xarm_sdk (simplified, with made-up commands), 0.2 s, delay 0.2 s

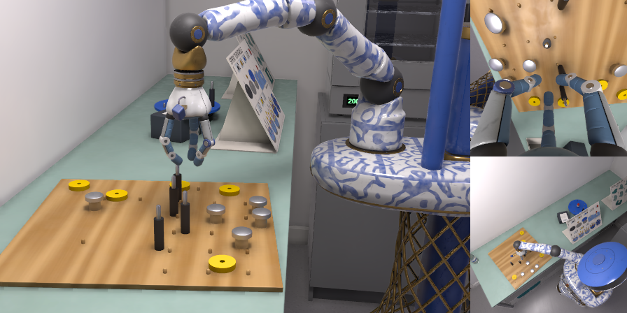R 484 433 153, 0 1 -100, 86 -51 -1, 29, tips 0 -22 146, 19 11 146, -19 11 147. Base. Camera 256 1534 530, 11 -94 -32, -99 -13 2
arm.set_servo_cartesian([484.0, 433.3, 152.8, -179.6, -0.3, 59.4])
arm.set_gripper_position(171)
arm.move_thumb(0.0, -22.3, 146.5)
arm.move_index(19.3, 11.1, 146.4)
arm.move_middle(-19.4, 11.0, 146.8)
base.move(0.0, 0.0, 0.0)

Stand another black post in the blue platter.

arm.set_gripper_position(174)
arm.move_index(19.2, 11.1, 146.3)
arm.move_middle(-19.9, 11.7, 146.7)
base.move(0.0, 52.8, 0.1)
